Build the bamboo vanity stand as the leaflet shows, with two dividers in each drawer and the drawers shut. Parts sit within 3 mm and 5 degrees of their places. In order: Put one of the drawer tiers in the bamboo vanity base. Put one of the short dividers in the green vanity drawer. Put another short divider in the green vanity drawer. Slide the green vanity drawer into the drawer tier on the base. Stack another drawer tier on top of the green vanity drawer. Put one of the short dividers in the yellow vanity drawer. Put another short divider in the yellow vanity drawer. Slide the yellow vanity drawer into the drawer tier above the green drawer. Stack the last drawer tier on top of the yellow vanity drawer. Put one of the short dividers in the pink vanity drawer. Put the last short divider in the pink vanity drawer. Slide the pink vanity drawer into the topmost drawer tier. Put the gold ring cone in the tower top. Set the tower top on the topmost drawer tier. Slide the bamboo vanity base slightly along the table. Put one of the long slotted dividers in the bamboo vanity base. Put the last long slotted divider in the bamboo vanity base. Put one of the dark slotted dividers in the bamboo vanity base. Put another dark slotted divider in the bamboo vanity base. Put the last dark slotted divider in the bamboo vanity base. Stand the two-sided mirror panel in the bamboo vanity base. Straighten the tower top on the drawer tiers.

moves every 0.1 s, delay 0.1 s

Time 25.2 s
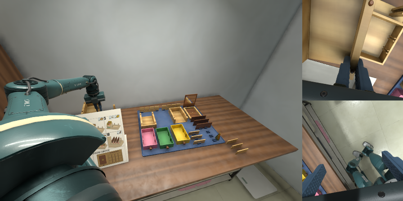C534 R609554248500600499500499400110e601495172 L414620397500600500594500534011e403546324 E540534

B448533477
B452531478
B458527481
B465523484
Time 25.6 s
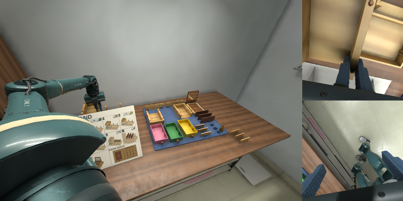C533 R609554248500600500500500400110e602496172 L414620397500600500594500534011e404546324 E540534

B473517488
B482511492
B492505497
hold
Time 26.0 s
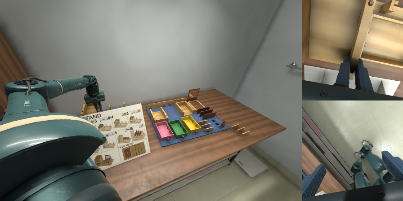C533 R609554248500600500500500400110e605495174 L414620397501600500594500534011e406546325 E540534

hold
hold
hold
hold
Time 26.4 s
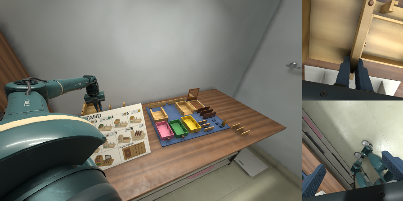C534 R609554248500600499500499400110e605495174 L414620397500600500594500534011e406546324 E540534

hold
L501507500
L501516500
L501525500
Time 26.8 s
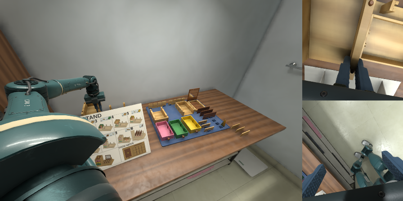C533 R609554248500600499500499400110e605495174 L414622397500600500594500534011e407546325 E540534

L501530500
L500529499
L500525499
L501519500
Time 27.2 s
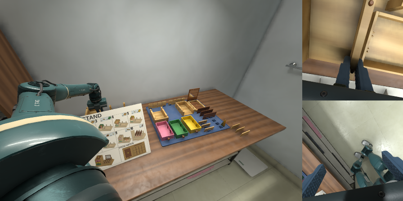C534 R609554248500600499500499400110e605495174 L415634397500600500594500534011e410549328 E540534

L500513500
L500506500
hold
hold
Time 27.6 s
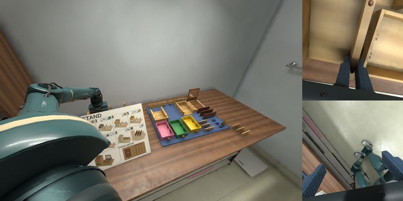C534 R609554248500600499500499400110e605495174 L415639397500600500594500534011e411551329 E540534

hold
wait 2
L499502501
L499504501
L500505501501500501500
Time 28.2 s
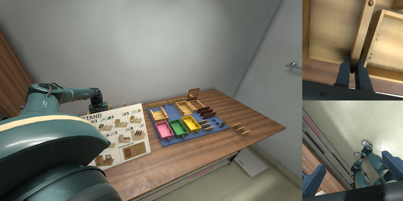C534 R609554248500600499500499400110e605495174 L415640397500600500594500534011e412551330 E540534

L499504501
L499504501
L499505501
L500505501
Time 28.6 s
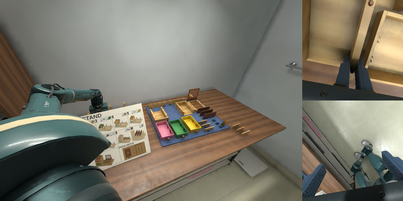C534 R609554248500600499500499400110e605495174 L414642397500600501594500534011e413552330 E540534

L500505500
L500504500
L500505500
L500505500
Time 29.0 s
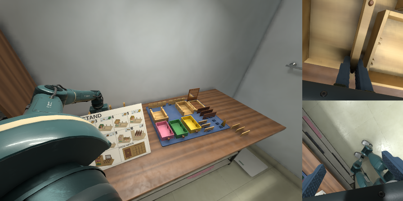C534 R609554248500600499500499400110e605495174 L414645397500600501594500534011e414553331 E540534

L500505500
hold
hold
hold
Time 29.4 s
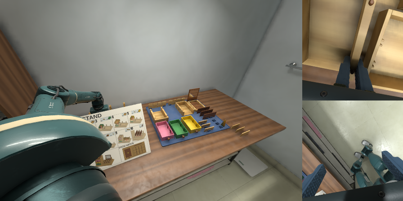C534 R609554248500600499500499400110e605495174 L414646397500600501594500534011e414554331 E540534

L500500500500500500510
L500500500500500500509
hold
hold
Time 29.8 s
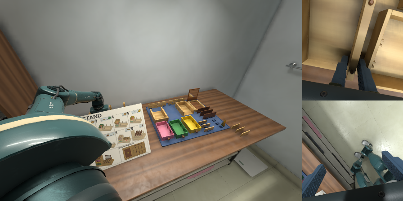C534 R609554248500600499500499400110e605495174 L414646397500600501594500534020e414554331 E540534

L500495500
L500485500
L500473500
L500462500
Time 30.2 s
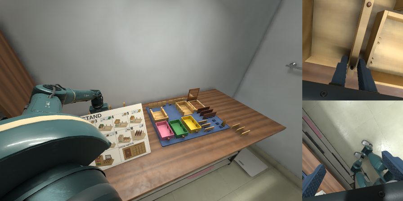C534 R609554248500600499500499400110e605495174 L414637397499600501594500534020e412551329 E540534

L500459500
L500463500
L500470500
L500479500
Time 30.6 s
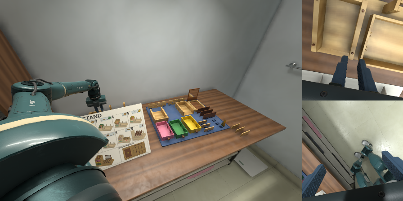C534 R609554248500600499500499400110e605495174 L414623397500600501594500534020e406546325 E540534

L500487500
L501495500
hold
hold
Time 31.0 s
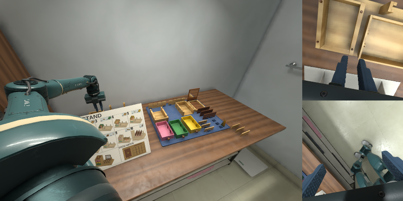C534 R609554248500600499500499400110e605495174 L414620397500600501594500534020e406546324 E540534

hold
B503498499
B511493497
B523485494
B534477490
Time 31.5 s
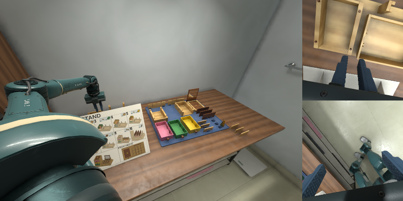C533 R609554248500600500500500400110e607495174 L415620397500600501594500534020e409546326 E540534

B541472488
B546469487
B548468486
B546469486
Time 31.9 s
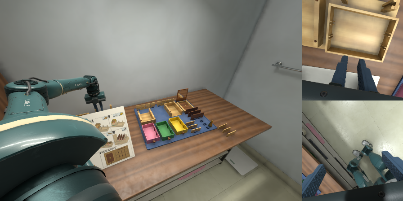C533 R609554248500600499500499400110e608495174 L415620397500600501594500534020e410546326 E540534

B541472488
B534477490
B524484493
B512492496
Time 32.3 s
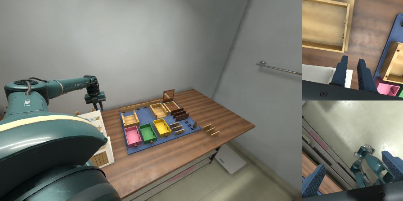C534 R609555248499600499500499400110e605495174 L414620397499600501594501534020e406546325 E540534

B506497498
B512497497
B525493494
B539488490
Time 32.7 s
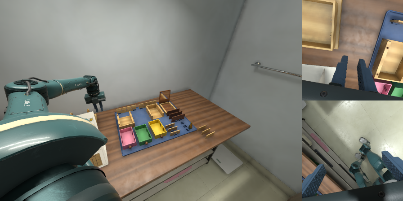C533 R609554248500600500500500400110e607496175 L415620398500600501594500534020e409546327 E540534

B549484487
B555482486
B556482486
B553484487
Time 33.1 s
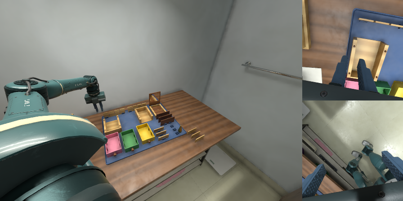C533 R609554248500600499500499400110e607495175 L414620397500600501594500534020e409546327 E540534

B546486488
B537488490
B525492493
B511497497
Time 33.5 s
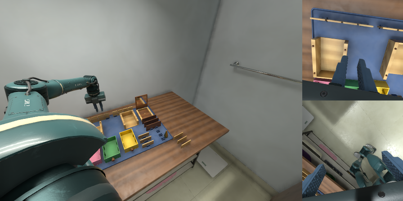C534 R609554248499600499500499400110e605495174 L414620397499600500594500534020e406546325 E540534

hold
hold
hold
hold
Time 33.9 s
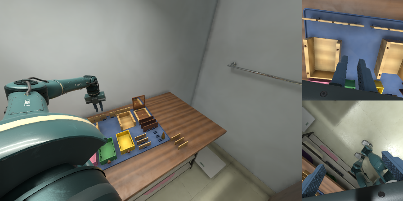C533 R609554248500600499500499400110e605495174 L415620397500600501594500534020e406546325 E540534

hold
hold
L510501497500496500500
L523502495500491500500
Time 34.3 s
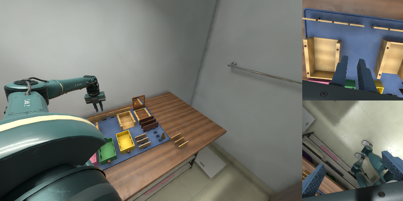C534 R609554248500600499500499400110e605495174 L415620397500600501594500535020e406546324 E540534

L537504492500486500500
L547505489500482500500
L553505487500479500500
L556505487500478499500
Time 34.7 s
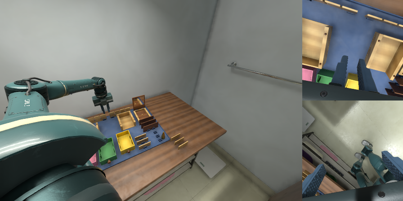C534 R609554248500600499500499400110e605495174 L432622393499600501583500555020e407546325 E540534

L557506487500478499500
L557506487500477500500
L556506487500477500500
L556506487500478499500
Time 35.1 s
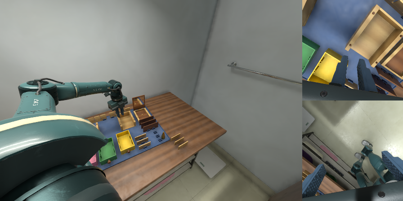C534 R609554248500600499500499400110e605495174 L458624387499600501560500580020e413549331 E540534

L556506487500478499500e526506518
L557506487500477500500
L557505488500477500500
L556506487500478499500
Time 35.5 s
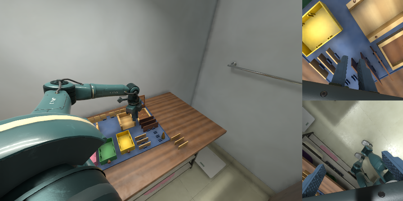C534 R609554248500600499500499400110e605495174 L483627381500600501530500595020e426552339 E540534

L556505487500478499500
L556505487500477500500
L557505487500477500500
L557505487500478499500
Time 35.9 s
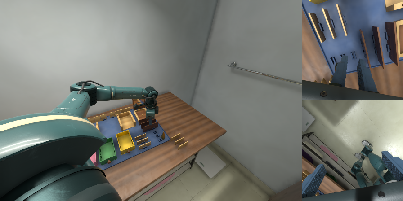C534 R609554248500600499500499400110e605495174 L508629375500600500496500600020e444557344 E540534

L556506488500478499500
L555507488500478500500e549506502
L549513489500480500500
L541520491500484500500
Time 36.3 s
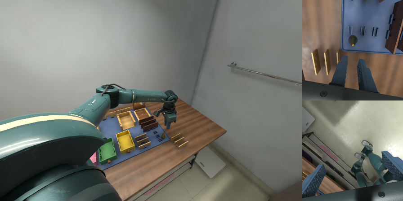C534 R609554248500600499500499400110e605495174 L533632369500600500464500593020e466561345 E540534

L526526493500490500500
L513525497501495499500
L504520500
L501513500
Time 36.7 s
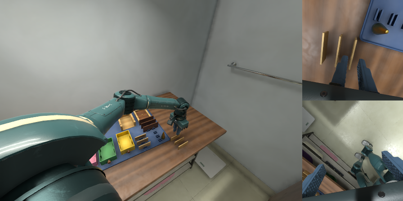C534 R609555248500600499500499400110e605496174 L543643367500600500451500587020e475567342 E540534

L499506500
hold
hold
L500500500
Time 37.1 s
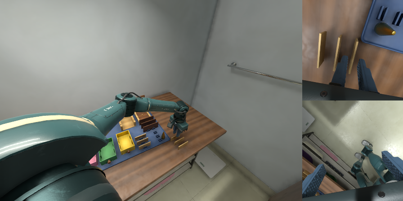C534 R609554248500600499500499400110e605496174 L543645367501600500451500587020e475568342 E540534

L500501500
L500507501
L501514501
L500516501
L500513500500499500500
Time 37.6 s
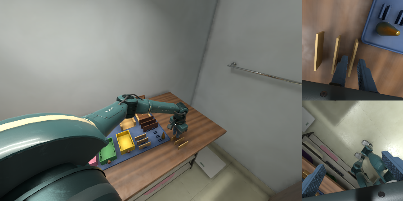C534 R609555248500600499500499400110e605496174 L543650367501600500451500587020e477570341 E540534

L500507500
hold
hold
hold
L500500500500500500480
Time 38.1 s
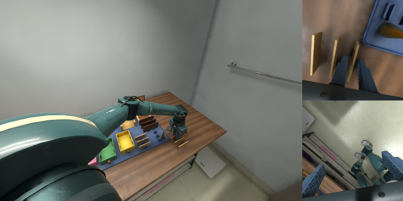C534 R609554248500600499500499400110e605496174 L543652367501600500451500587020e477571340 E540534

hold
hold
hold
hold
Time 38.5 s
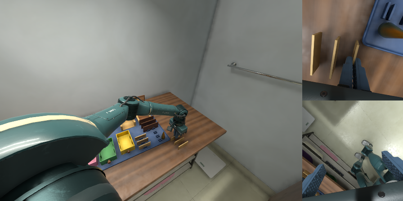C534 R609554248500600499500499400110e605496174 L543652367501600500451500587003e477571340 E540534

hold
L500494500
L499484500
L496472500
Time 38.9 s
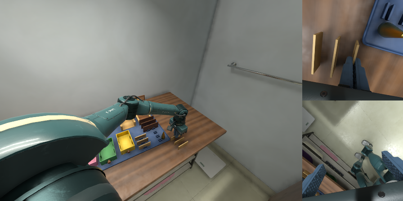C534 R609555248500600499500499400110e605496174 L543649367501600500451500587003e476569341 E540534

L492461499
L484455497
L475454496499501501500
L465466494
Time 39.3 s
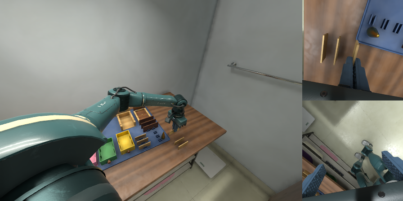C534 R609555248500600499500499400110e605496174 L536630366501600501451500587003e464560345 E540534

L454484491499501500500
L446497490
L444501490500501500500
L444503489
